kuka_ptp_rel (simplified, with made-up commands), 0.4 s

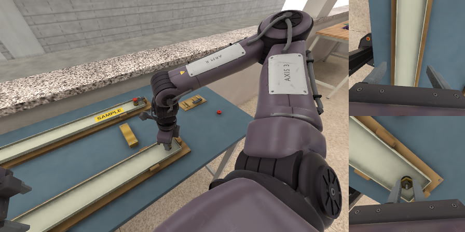R joints -47 126 41 128 -67 11 118, 377 -251 34, 0 -1 -100, 60 -80 1, 24. L joints 129 41 -120 116 -75 24 64, 429 175 113, 0 0 -100, 99 -12 0, 92. Torso joints 770. Base. Camera 113 -54 525, 54 -47 -70, -66 -75 0

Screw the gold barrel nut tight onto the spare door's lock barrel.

R: PTP_REL {A1 -1.04, A2 -0.67, A3 0.79, A4 -0.08, A5 -0.31, A6 -0.78, A7 43.89}
R: GRIP(0.0)
L: PTP_REL {A1 -0.27, A2 -0.03, A3 -0.12, A4 0.00, A5 0.21, A6 -0.29, A7 0.05}
SET_torso({t1 2.2})
